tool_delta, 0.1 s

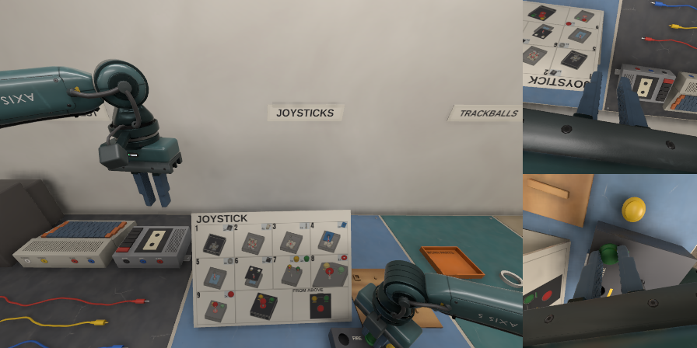R 259 570 220, 0 100 0, 50 0 -86, 20. L -203 249 323, -1 100 0, -100 -1 9, 21. Base. Camera 629, 0 51 86, 100 0 0

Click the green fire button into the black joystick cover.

R499500499500499500497 L499500500 B500500500
